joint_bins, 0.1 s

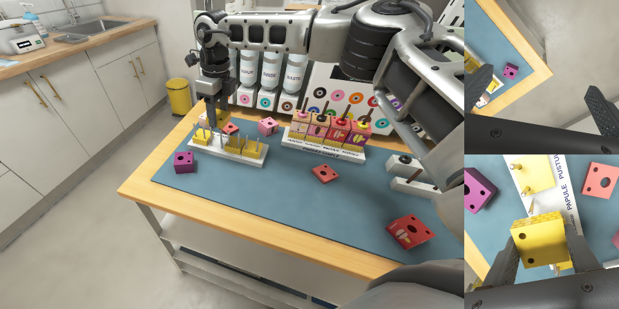R joints 100 23 -103 66 -78 86 -2, 556 -147 142, -1 0 -100, 69 -73 -1, 51. L joints 151 20 -107 85 145 -103 62, 335 68 440, 0 0 -100, 0 100 0, 110. Torso joints 420. Base. Head -20 45. Camera 117 -28 445, 67 -24 -71, -34 -94 0

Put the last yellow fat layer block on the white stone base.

126 127 128 125 127 126 123 95 128 128 128 128 128 128 128 255 128 128 128 128 128 128
